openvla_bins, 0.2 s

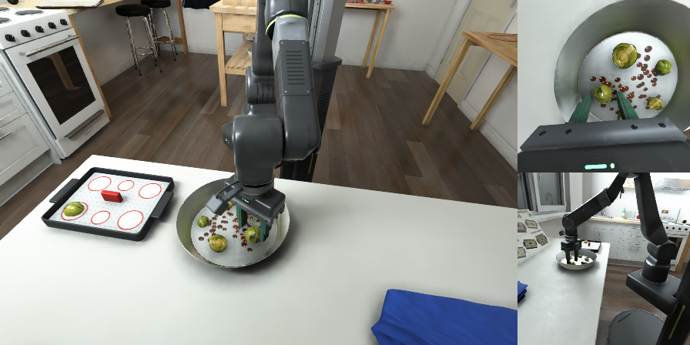R -11 118 546, -3 75 66, -80 -41 44, 47. Camera 1280, 3 -75 -66

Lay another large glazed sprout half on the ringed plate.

128 133 132 129 128 128 110
